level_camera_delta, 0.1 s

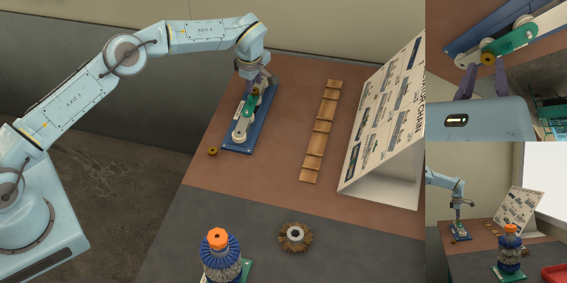R 12 968 1038, 0 100 0, -59 0 -81, 34. Base. Camera 1056, -8 75 66, 99 10 0

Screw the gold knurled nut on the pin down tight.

R506500497500449500500 B500500500
